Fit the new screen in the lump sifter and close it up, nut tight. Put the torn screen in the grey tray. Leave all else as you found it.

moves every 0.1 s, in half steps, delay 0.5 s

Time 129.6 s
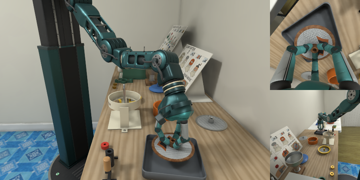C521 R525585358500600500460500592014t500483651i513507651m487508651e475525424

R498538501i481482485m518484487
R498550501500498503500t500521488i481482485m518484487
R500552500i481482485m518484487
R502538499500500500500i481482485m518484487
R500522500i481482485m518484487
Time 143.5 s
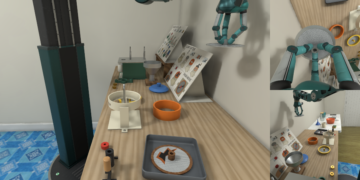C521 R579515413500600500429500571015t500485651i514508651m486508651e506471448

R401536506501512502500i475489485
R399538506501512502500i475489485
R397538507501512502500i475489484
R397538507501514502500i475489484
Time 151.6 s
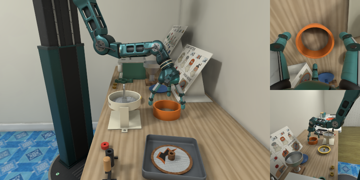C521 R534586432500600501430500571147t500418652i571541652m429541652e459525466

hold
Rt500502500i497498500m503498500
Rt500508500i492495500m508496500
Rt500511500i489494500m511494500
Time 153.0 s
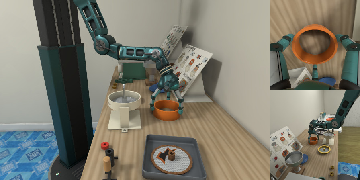C521 R534592432500600500430500571125t500428654i560535653m439535653e459525466

R500432500
R500450500
R500474500
hold
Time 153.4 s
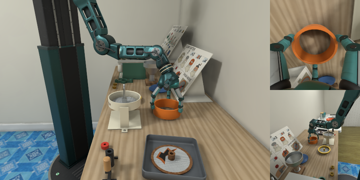C521 R534590432500600500429500571123t500429654i560535653m440535653e459525467

hold
R486480496500502500500
R470458491500504500500
R450436487500508500500
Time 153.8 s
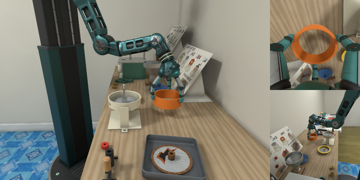C521 R534578433501600500430500571123t500429654i560535653m440535653e459525467

R435422484500512500500
R427414480500514500500
R422418479500516503500
R420424478500518503500
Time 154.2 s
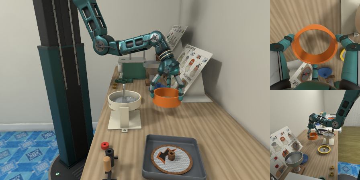C521 R532574432501600500430500572123t500429654i560535653m440535653e458526467

R411434477501520502500
R403452474501524502500
R396474472500528503500
R400500474500528503500
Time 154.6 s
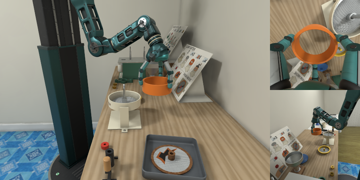C521 R518557428502600500437501577123t500429654i560535653m440535653e452527467

R414524478501524502500t500520501i469481499m531481499
R450550487501516502500
R483566496
R498562501
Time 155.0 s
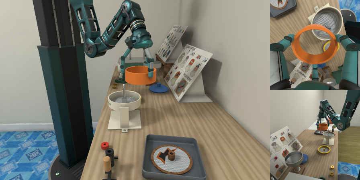C521 R502546424501600500447501585123t500429654i560535653m440535653e447529466

R501546502i469481499m531481499
R500524500i469481499m531481499
Ri469481499m531481499
Ri469481499m531480499
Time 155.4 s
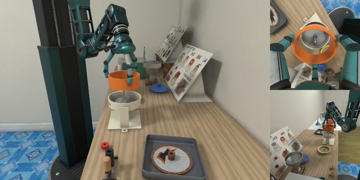C521 R485552419501600501463500593123t500429654i560535653m440535653e437531470

Rt500519501i469481499m531480499
R500500500i469481499m531480499
R500508500i469481499m531480499
R500516500i469481499m531480499
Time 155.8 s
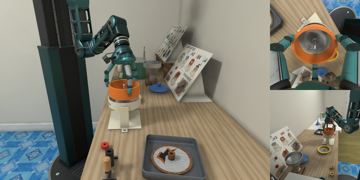C521 R485560419500600500463500593123t500429654i560535653m440535653e433531474

R500520500i469481499m531480499
R500522500i469481499m531480499
R500526500i469481499m531480499
R500530500i469481499m531480499
R500526500i469481499m531480499
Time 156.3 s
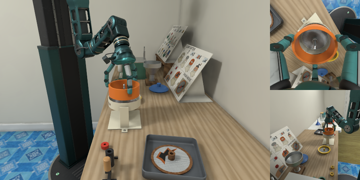C521 R485561419500600500463500593123t500429654i560535653m440535653e432531474

R500518500i469481499m531480499
Ri469481499m531480499
R500502503i469481499m531480499
Ri469481499m531480499
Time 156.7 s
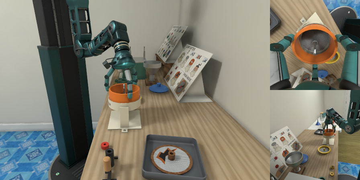C521 R485566419500600500463500593123t500429654i560535653m440535653e431531476

Ri469481499m531480499
Rt500514502i477485501m523485501
Rt500505501i492495501m508495501
Rt500499500i501500500m499500500
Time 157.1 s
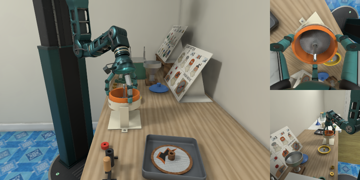C521 R485570419500600500463500593123t500429654i560535653m440535653e430531477

Rt500499500i501501500m499501500
Rt500498500i501501500m499501500
Rt500498500i501501500m498501500
Rt500495499i505503500m495503500
Rt500492499i508505500m492505500
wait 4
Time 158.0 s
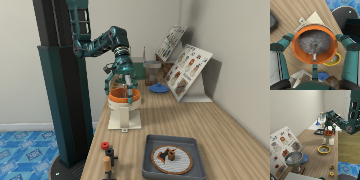C521 R485570420500600500463500593130t500425653i563536653m437536653e430531477

R500496500
R500476500
R500452500
R502440499
R499438493500502500500t500504500i498499500m502499500
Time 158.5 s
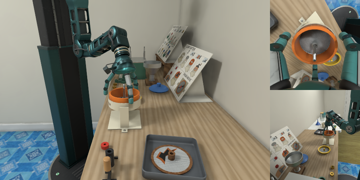C521 R485570419500600500463500593147t500418652i571541652m429541653e430531477

R496442467500514500500t500509500i493496500m507496500
R493448435501526502500t500512500i490494500m510494500
R492468408501534502500t500510500i490494500m510494500
R492492393501538502500t500507500i490494500m509495500
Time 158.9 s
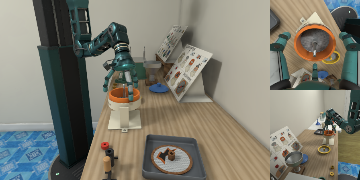C521 R485565420501600500463500593147t500418652i571541652m429541653e431531476

R489510387498538501500t500504500i490494500m510494500
R489520387498536501500t500504500i490494500m510494500
R489530392498532501500t500506500i490494500m510494500
R489538392497528500500t500508500i490494500m510494500
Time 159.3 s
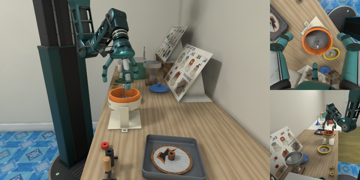C521 R484553413501600500472500596132t500426653i564537653m435537653e438530468

R490544394497528500500t500509500i490494500m510494500
R490546394497528500500t500509500i490494500m510494500
R491548395497528500500t500508500i490494500m510494500
R491546398497526500500t500508500i490494500m511494500
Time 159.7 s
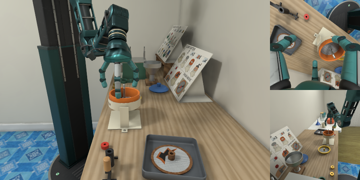C521 R482554390500600501499499600108t500434653i552530653m447531653e447526454

R494536417497522500500t500509500i489494500m511494500
R496526441497514500500t500512500i489494500m511494500
R499516470497508500500t500512500i495497500m505497500
R500506490t500512500i495497500m505497500
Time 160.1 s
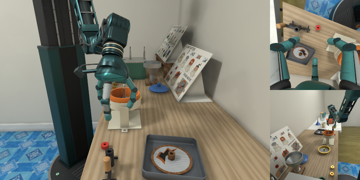C521 R480562367500600501520499598084t500444653i541524653m459524653e451519439

Rt500513500
Rt500505498i492495497m509495497
Rt500502500i499500500m501499500
Rt500502499i499499499m502499499
